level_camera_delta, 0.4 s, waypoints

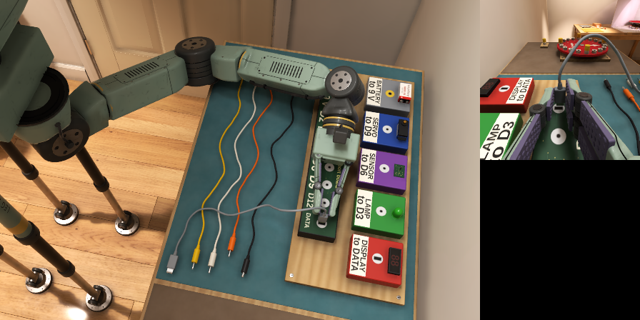R 156 852 367, -20 31 -93, -98 0 21, 16. Base. Camera 1786, -1 88 48, 100 1 0

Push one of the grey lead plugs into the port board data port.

R501505499501500500484 B499500500
